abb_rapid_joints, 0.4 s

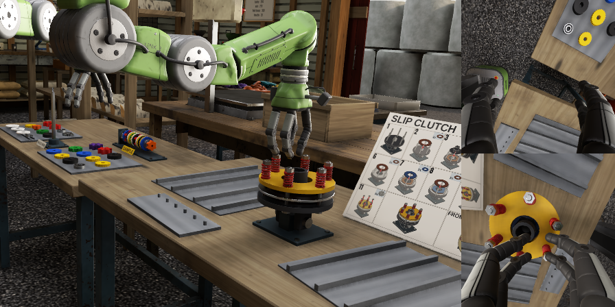R joints 16 -4 70 43 127 139 -64, 526 -320 1017, 0 0 -100, -100 8 0, 23, tips 18 -19 147, 18 20 146, -18 20 146, -18 -19 146. L joints 22 37 39 24 137 125 -61, 622 416 1036, 1 0 -100, 100 9 1, 126, tips 19 74 147, 18 -74 147, -18 -74 146, -18 74 147. Torso joints 822. Base. Camera -482 -799 1250, 83 52 -22, 54 -84 6
T_ROB_R: MoveAbsJ [15.6,-3.5,69.8,42.6,126.8,139.3,-64.2], vmax, fine, tool0;
T_ROB_R: g_MoveTo 23.1;
T_ROB_R: Set_thumb [18.4,-19.5,146.7];
T_ROB_R: Set_index [18.4,19.6,146.3];
T_ROB_R: Set_middle [-18.4,19.6,146.4];
T_ROB_R: Set_ring [-18.4,-19.4,146.5];
T_ROB_L: MoveAbsJ [22.1,37.0,39.3,24.2,136.6,124.6,-60.6], vmax, fine, tool0;
T_ROB_L: g_MoveTo 126.1;
T_ROB_L: Set_thumb [18.5,73.6,146.8];
T_ROB_L: Set_index [18.4,-74.1,146.8];
T_ROB_L: Set_middle [-18.4,-74.4,146.4];
T_ROB_L: Set_ring [-18.4,74.1,146.7];
Set_torso [821.7];
Set_base [0.0,0.0,0.0];

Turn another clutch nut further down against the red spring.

T_ROB_R: MoveAbsJ [14.0,-10.8,79.4,38.4,129.1,136.0,-101.5], vmax, fine, tool0;
T_ROB_R: g_MoveTo 23.2;
T_ROB_R: Set_thumb [18.4,-20.0,146.7];
T_ROB_R: Set_index [18.4,20.1,146.4];
T_ROB_R: Set_middle [-18.4,19.7,146.4];
T_ROB_R: Set_ring [-18.4,-18.8,146.3];
T_ROB_L: Set_thumb [18.3,72.8,147.6];
T_ROB_L: Set_index [18.4,-73.4,147.0];
T_ROB_L: Set_middle [-18.4,-74.5,146.3];
T_ROB_L: Set_ring [-18.4,74.6,146.2];
Set_base [-0.2,-0.1,0.0];
